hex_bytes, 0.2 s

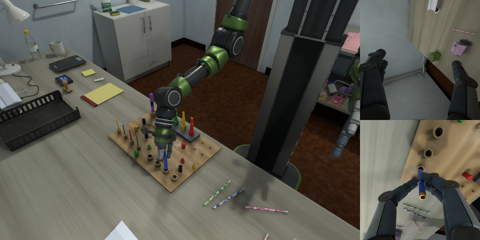R -63 666 567, 0 100 -1, 26 1 97, 4, tips 0 -11 145, 12 8 146, -12 11 146. L 366 369 352, -52 51 -69, 31 86 41, 126, tips 0 75 145, 12 -74 147, -12 -74 147. Base. Camera 775, 0 65 76, 100 1 0

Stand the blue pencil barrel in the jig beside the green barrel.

83C8B7719800800800FFF8008008008008008008008008007FF800806800800800000800800800800800800800800800800800800
